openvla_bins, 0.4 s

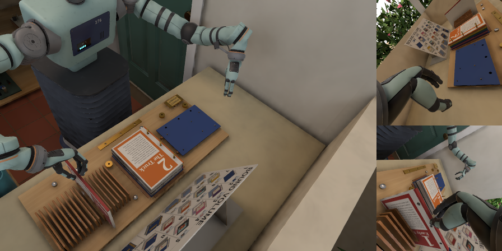R -308 133 716, 22 75 62, 67 -58 46, 9, tips 13 28 105, 18 50 105, 4 50 105. L 149 -142 1015, -10 61 78, 7 -78 62, 39, tips 12 -14 104, 18 -65 105, 4 -65 106. Base. Camera 858, 10 -61 -78

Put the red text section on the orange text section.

128 128 129 129 129 128 29 128 128 128 128 128 128 128 128 128 128 128 128 128 128 128 124 128 128 128 128 128 128 128 128 128 128 128 128
